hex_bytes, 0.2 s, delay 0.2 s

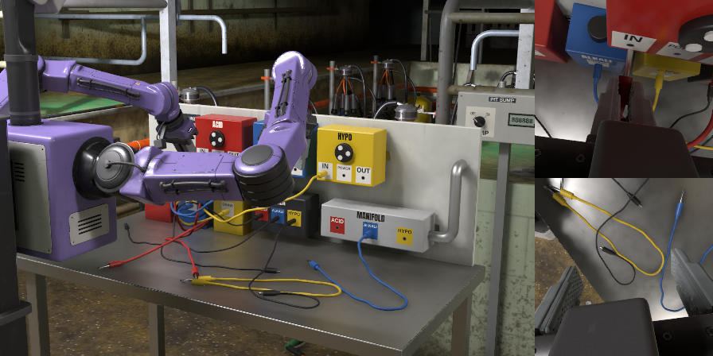R 30 335 1621, -13 98 17, 78 0 62, 94. L -208 392 2015, 30 82 49, 85 0 -52, 13. Base. Camera 610, 0 22 98, 100 0 0

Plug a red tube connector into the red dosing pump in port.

80080080080080080000080B7FD801800800800FF3800800800
